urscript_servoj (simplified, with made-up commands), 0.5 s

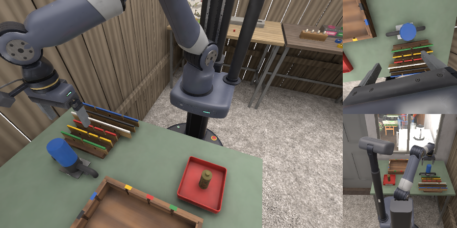R joints 30 42 62 0 75 141, 528 -273 226, 1 0 -100, 14 -99 0, 110. Torso joints 539. Base. Camera 715 136 590, -64 -26 -72, -38 92 0
servoj([0.5310, 0.7407, 1.0882, 0.0061, 1.3080, 2.4690])
rq_move(0)
set_torso([0.539])
set_base([0.000, 0.000, 0.0000])

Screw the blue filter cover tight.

halt
